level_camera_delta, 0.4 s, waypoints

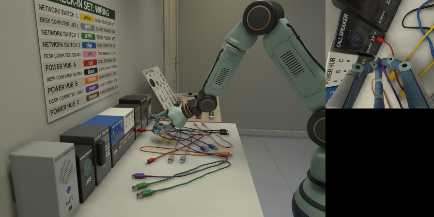R -32 328 1061, -79 54 28, 50 84 -18, 7, tips 0 -5 144, 13 4 145, -15 5 145. Base. Camera 381, 0 22 98, 100 1 0

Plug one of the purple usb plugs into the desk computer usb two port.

R456516460500483500493t500503499i481495490m517495491 B500500500
